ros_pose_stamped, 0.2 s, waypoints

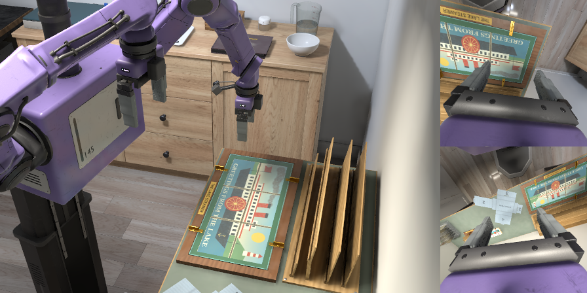R 290 -44 504, 0 0 -100, 0 100 0, 94. L 302 430 168, 0 1 -100, -22 98 0, 94. Base. Camera 837 -778 1068, -37 72 -59, 89 45 -1
right_pose: {position: {x: 0.2905, y: -0.0445, z: 0.5039}, orientation: {x: 0.000, y: -1.000, z: 0.000, w: 0.000}}
right_gripper: {position: 0.0940}
left_pose: {position: {x: 0.3024, y: 0.4304, z: 0.1678}, orientation: {x: -0.109, y: 0.994, z: 0.002, w: 0.002}}
left_gripper: {position: 0.0935}
base: {forward: 0.0000, left: 0.0000, turn_left: 0.000}

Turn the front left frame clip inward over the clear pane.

finished: true
